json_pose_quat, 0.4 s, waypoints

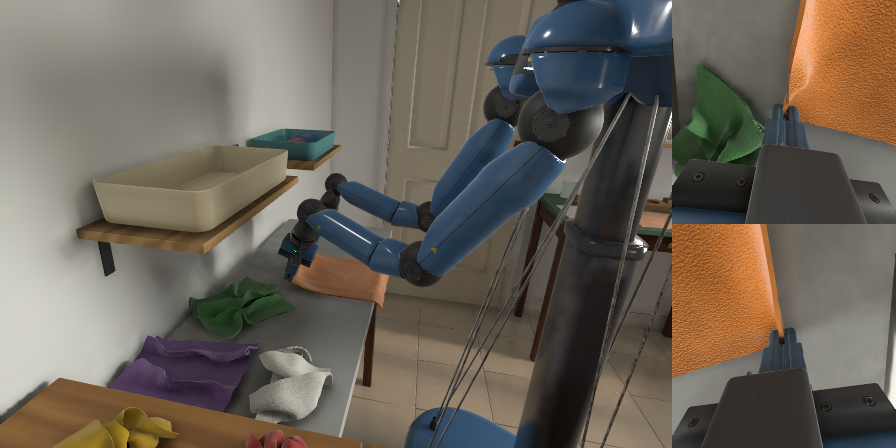R 617 -272 49, 33 17 -93, 94 1 34, 4. L 616 -50 48, 34 -16 -93, -94 -1 -34, 4. Base. Camera 280 887 577, 20 -92 -35, -97 -22 2
{"right": {"position": [0.617, -0.272, 0.049], "rotation": [0.061, 0.681, 0.707, 0.181], "gripper": 0.004}, "left": {"position": [0.616, -0.050, 0.048], "rotation": [0.065, -0.686, 0.702, -0.179], "gripper": 0.004}, "base": [0.000, 0.000, 0.000]}

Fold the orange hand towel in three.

{"right": {"position": [0.615, -0.275, 0.058], "rotation": [0.085, 0.675, 0.704, 0.206], "gripper": 0.006}, "left": {"position": [0.613, -0.053, 0.057], "rotation": [0.086, -0.676, 0.702, -0.207], "gripper": 0.002}}
